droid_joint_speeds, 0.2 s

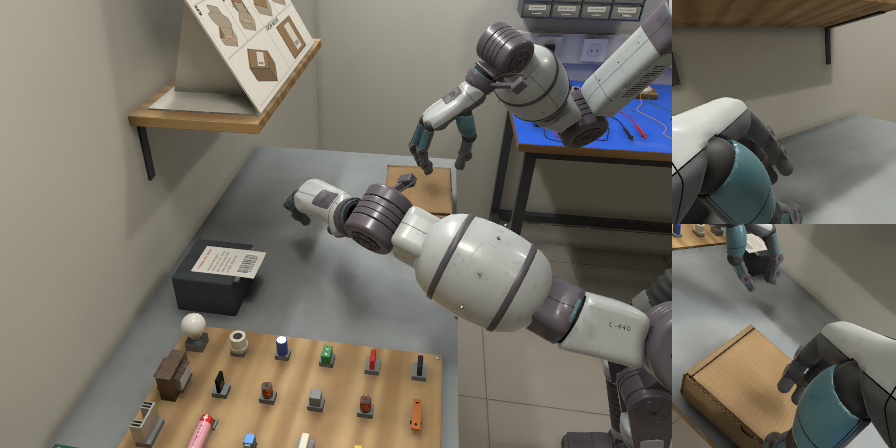R joints 38 25 -33 130 19 -100 32, 549 -62 933, -7 -1 -100, 97 24 -7, 46, tips 21 26 153, 30 94 154, 6 90 155. L joints 39 29 -19 93 65 -46 -3, 776 137 891, 16 -57 -81, -89 27 -36, 32, tips 21 -32 153, 30 -84 155, 6 -84 154. Torso joints 515. Base. Camera 580 1011 1467, 16 -82 -55, -98 -18 -1

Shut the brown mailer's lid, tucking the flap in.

[0.10, 0.32, 0.17, -0.21, 0.87, 0.57, -0.93, 0.75, 0.000, 0.020, 0.000, 0.000, -0.034, 0.000, 0.000, -0.015, 0.000, -0.45, 0.00, 0.31, 0.54, -1.35, 0.41, 0.58, 0.73, 0.000, 0.000, 0.000, 0.000, 0.000, 0.000, 0.000, 0.000, 0.000, 0.000, 0.000, 0.000, 0.00]
